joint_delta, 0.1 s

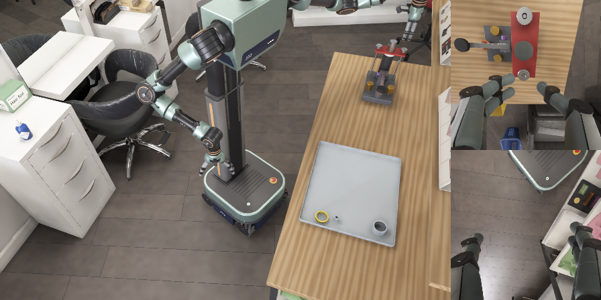R joints -49 32 119 22 -68 -34, 155 -338 817, 0 0 -100, 64 77 0, 126, tips 0 -75 146, 12 74 147, -12 74 147. L joints 39 60 58 -135 109 82, 450 682 1144, 1 0 -100, -36 93 0, 32, tips 0 25 146, 12 -24 147, -12 -24 147. Torso joints 850. Base. Camera 918 -948 2129, -48 43 -77, 72 70 -6

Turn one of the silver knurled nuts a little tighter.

R502499500500499499500t500500500i500500500m500500500 L502498499498500499499t500500500i500500500m500499499
